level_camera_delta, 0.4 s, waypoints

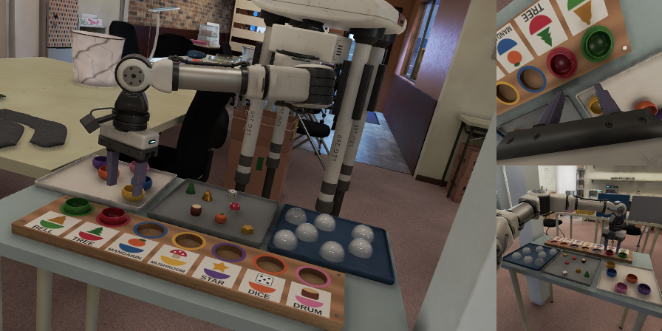R -193 341 764, -1 100 -1, -89 0 46, 56. Base. Camera 411, 6 32 95, 98 -17 0

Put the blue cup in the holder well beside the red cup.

R503509634501500500500 B500500500
